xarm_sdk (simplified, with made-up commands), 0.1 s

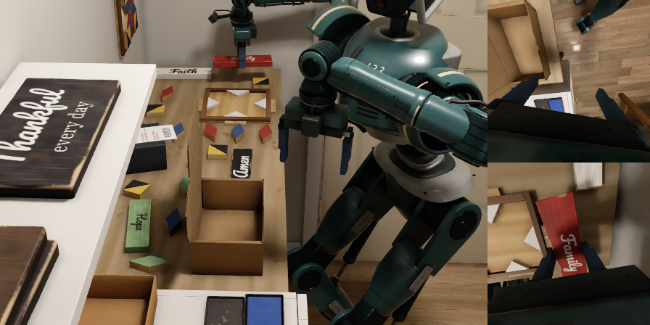R 155 -611 83, -3 -6 -100, -33 -94 6, 50. L 368 249 251, 0 -1 -100, -71 71 0, 110. Base. Camera 964 1296 978, -34 -78 -52, -92 39 0
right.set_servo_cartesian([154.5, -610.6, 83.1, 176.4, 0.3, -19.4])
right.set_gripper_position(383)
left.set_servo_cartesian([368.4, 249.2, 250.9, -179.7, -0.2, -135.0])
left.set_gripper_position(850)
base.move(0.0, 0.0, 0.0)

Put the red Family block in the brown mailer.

right.set_servo_cartesian([184.0, -564.6, 98.1, 177.0, 0.7, -11.9])
right.set_gripper_position(306)
left.set_servo_cartesian([368.4, 249.5, 251.0, -179.7, -0.2, -135.0])
base.move(-0.3, 0.1, 0.0)
